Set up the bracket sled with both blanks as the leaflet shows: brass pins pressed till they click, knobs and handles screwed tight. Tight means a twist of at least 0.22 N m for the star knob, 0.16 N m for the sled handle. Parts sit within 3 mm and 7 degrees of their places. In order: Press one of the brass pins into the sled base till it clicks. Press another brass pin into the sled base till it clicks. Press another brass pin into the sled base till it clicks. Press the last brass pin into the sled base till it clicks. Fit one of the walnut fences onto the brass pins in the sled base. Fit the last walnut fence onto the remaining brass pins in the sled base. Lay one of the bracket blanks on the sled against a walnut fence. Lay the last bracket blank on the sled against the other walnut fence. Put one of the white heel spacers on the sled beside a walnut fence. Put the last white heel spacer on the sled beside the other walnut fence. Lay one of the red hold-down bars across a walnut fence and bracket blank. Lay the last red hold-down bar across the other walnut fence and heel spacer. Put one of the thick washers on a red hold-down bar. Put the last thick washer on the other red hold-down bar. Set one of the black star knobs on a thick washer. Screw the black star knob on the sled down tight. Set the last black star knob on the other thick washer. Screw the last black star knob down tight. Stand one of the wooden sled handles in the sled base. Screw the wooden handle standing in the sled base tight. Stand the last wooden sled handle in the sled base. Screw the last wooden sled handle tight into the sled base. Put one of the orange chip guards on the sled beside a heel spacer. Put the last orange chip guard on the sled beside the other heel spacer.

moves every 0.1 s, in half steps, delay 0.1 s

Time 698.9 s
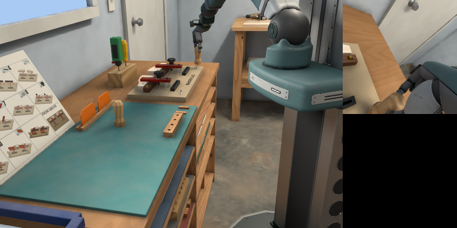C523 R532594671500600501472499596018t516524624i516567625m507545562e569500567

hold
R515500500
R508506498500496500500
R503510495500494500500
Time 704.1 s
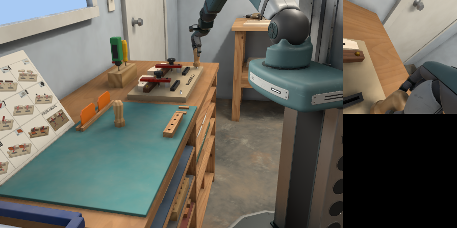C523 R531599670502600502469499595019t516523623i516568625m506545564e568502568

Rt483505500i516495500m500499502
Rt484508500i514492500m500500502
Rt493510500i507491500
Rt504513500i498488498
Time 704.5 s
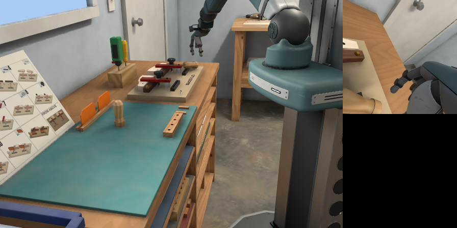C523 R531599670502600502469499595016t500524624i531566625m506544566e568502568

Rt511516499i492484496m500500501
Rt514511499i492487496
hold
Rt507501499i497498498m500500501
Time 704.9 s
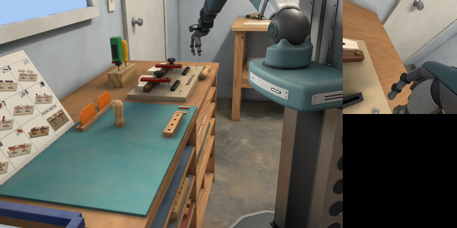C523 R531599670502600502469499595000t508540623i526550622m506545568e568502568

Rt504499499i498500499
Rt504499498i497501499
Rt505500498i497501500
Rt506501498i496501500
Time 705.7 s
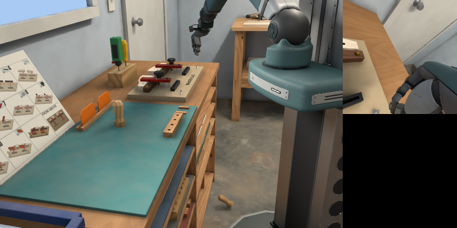C523 R531599670502600502469499595000t517540621i519551621m506545569e568502568

Rt500482503i497517503
Rt497490501i500509501
Rt491496500i508503500
Rt483502500i515498500
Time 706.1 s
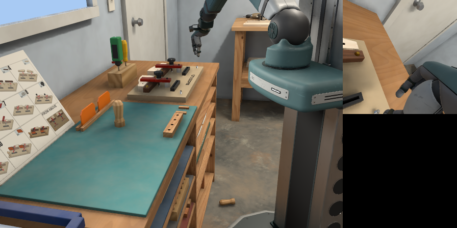C523 R531599670502600502469499595020t518522624i515569625m507545569e568502568

Rt481507500i517493500
Rt487509500i511492500
Rt499512500i502489499
Rt509515499i494485497
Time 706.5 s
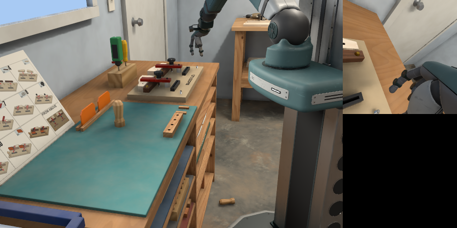C523 R531599670502600502469499595014t499526624i533565625m506545569e568502568

Rt513516498i491483495
Rt512508499i493490496
hold
Rt505499499i498501499
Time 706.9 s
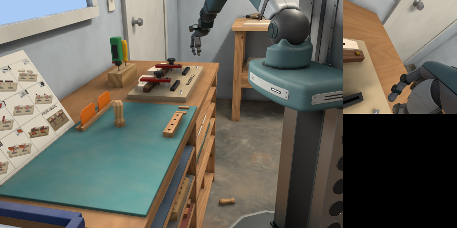C523 R531599670502600502469499595000t510542623i525547621m506545569e568502568

Rt504499499i498502500
Rt505500498i497502500
Rt506500498i496501500
Rt507501498i496501500
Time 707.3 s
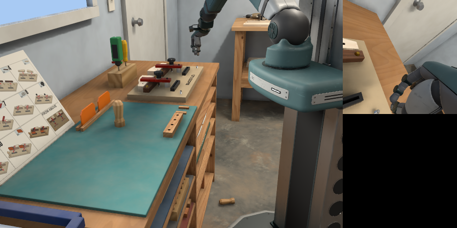C523 R531599670502600502469499595000t514541622i522549621m506545569e568502568

Ri496500500
Rt506503498
Rt500484503i496516504
Rt500481503i497519504
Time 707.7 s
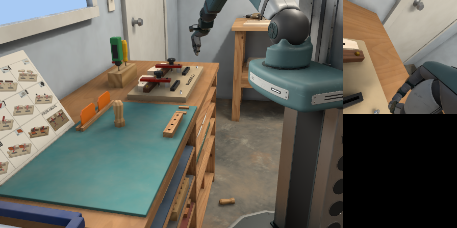C523 R531599670502600502469499595000t518539621i518552621m506545569e568502568

Rt498482503
Rt493491501i504508501
Rt486499500i513500500
Rt481505500i518494500
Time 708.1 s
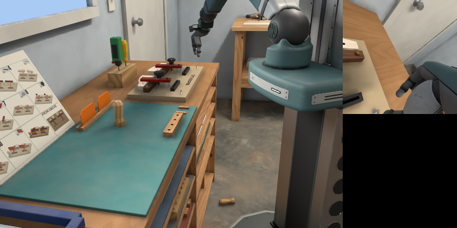C523 R531599670502600502469499595021t517521624i515570625m507545569e568502568

Rt484508500i515493500
Rt493510500i505490499
Rt505514499i496487497
Rt512517498i491483495
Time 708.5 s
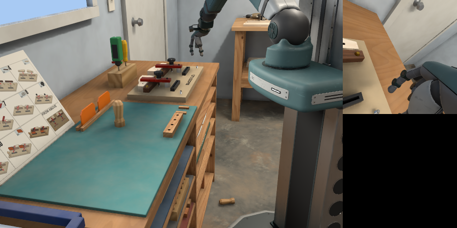C523 R531599670502600502469499595014t499526624i533565625m506545569e568502568

Rt514510499i492488496
hold
Rt506500499i498499499
Rt504499499i498501500
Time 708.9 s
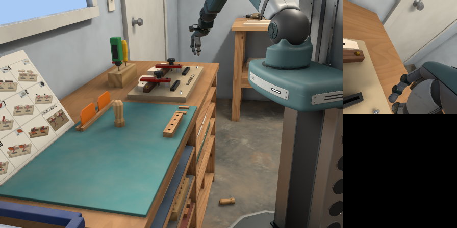C523 R531599670502600502469499595000t510542623i525548621m506545569e568502568

Rt504500498i497501499
Rt505500498i496501500
Rt506501498i496501500
Rt507502498i497500500
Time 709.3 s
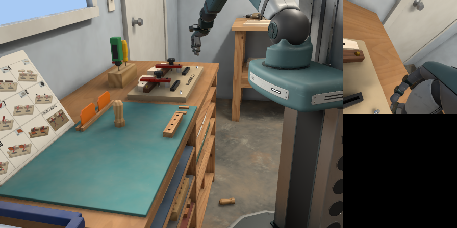C523 R531599670502600502469499595000t514540621i521549620m506545569e568502568

Ri497500500
Rt501485503i496516504
Rt500482503i496518504
Rt499482503i497518503
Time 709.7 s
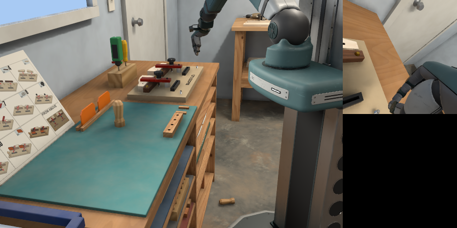C523 R531599670502600502469499595000t519539620i518552621m506545569e568502568

Rt496490501i501509501
Rt489497500i509502500
Rt483503500i517496500
Rt482508500i517492500
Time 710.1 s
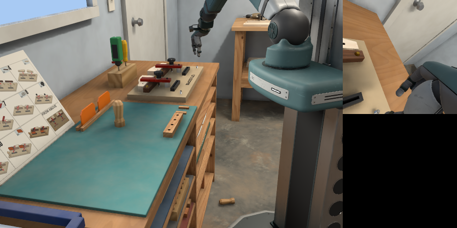C523 R531599670502600502469499595022t514521624i517571625m506545569e568502568

Rt490510500i510491500
Rt501513499i500488498
Rt510516499i492484496
Rt512515498i491484495
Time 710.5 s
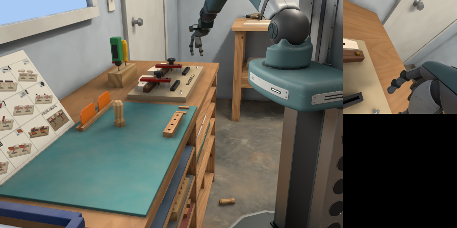C523 R531599670502600502469499595008t499530624i533561625m506545569e568502568

Rt511506500i494491497
Rt507501499i497498498
Rt505498499i498501499
Rt504499498i497502499
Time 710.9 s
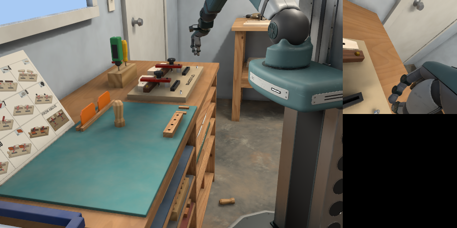C523 R531599670502600502469499595000t511542623i525547621m506545569e568502568

Rt505500498i497502500
Rt506501498i496502500
Rt507501498i496501500
Rt507502498i497500500
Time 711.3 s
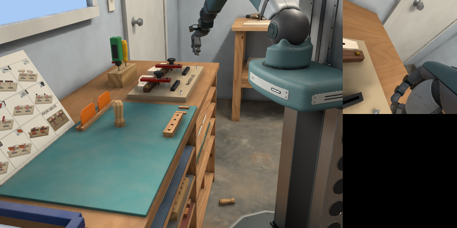C523 R531599670502600502469499595000t514540621i521550620m506545569e568502568

Ri498499500
Rt500484503i496516504
Rt499480504i497519504
R515502502t497482503i498517503
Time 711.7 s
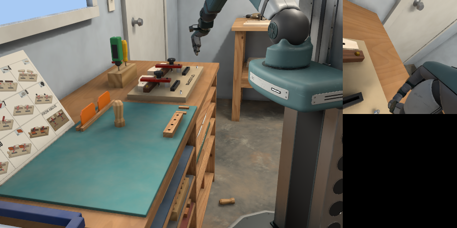C523 R531599670502600502469499595000t520540620i517552621m506545569e568502568

Rt492491501i506508501
Rt485500500i514499500
Rt481506500i518494500
Rt486509500i513492500
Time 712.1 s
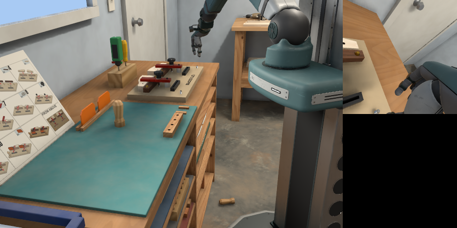C523 R531599670502600502469499595022t514521623i518570625m506545569e568503568

Rt496511500i504490499
Rt507514499i495486497
Rt512516498i491483495
Rt513509499i493489496
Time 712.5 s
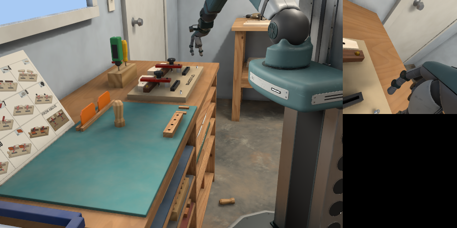C523 R531599670502600502469499595008t499530624i533561625m506545569e568503568

Ri495495498
hold
Rt504499499i498501500
Rt505500498i497501499
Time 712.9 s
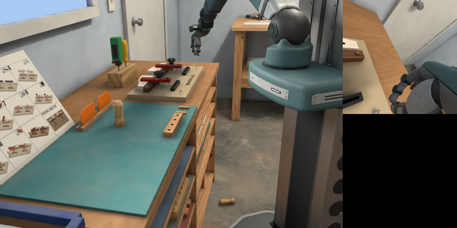C523 R531599670502600502469499595000t513541623i524548621m506545569e568503568

Rt505500497i496501499
Rt506501498i496501500
Rt506502498i496500500
Rt506503498
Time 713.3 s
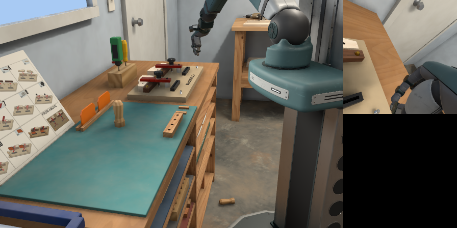C523 R531599670502600502469499595000t515540621i520550620m506545569e568503568

Rt501485503i496516504
Rt500482503i497518504
Rt499482503i497518503
Rt495490501i503509501
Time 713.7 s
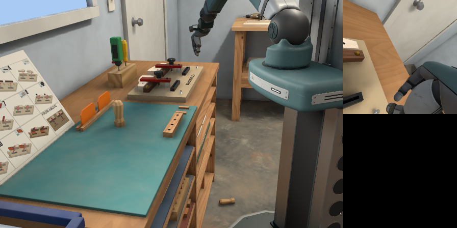C523 R531599670502600502469499595009t519530623i516562624m507545569e568503568

Rt488497500i511501500
Rt482504500i517495500
Rt482508500i515492500
Rt491510500i507491500
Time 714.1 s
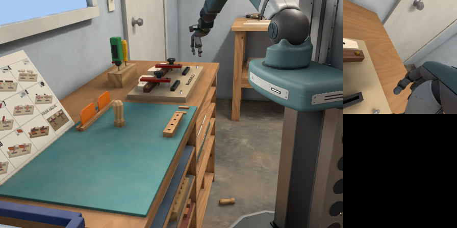C523 R531599670502600502469499595022t511521624i522570625m506545569e568503568

Rt502513499i498488498
Rt511516499i492484496
Rt514511499i492487496
hold
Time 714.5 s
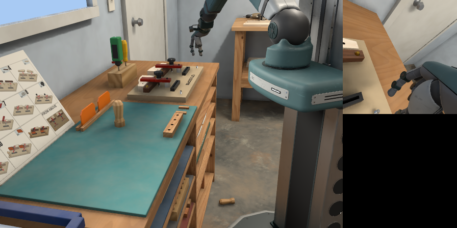C523 R531599670502600502469499595000t503535623i529555623m506545569e568503568

Rt507501499
Rt504500499i498500499
Rt504500498i497501499
Rt505500498i496501499
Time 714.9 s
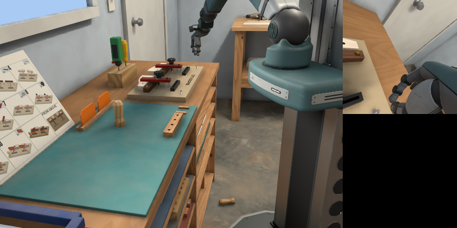C523 R531599670502600502469499595000t513541622i524548621m506545569e568503568

Rt506501498i496501500
Rt506501498i496500500
Rt507502498i497500500
Rt502485503i496515504
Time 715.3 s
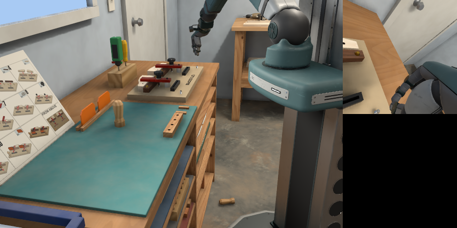C523 R531599670502600502469499595000t516539621i519551621m506545569e568503568

Rt501483503i497518504
Rt499482503i497518503
Rt497490501i500510501
Rt491496500i508503500
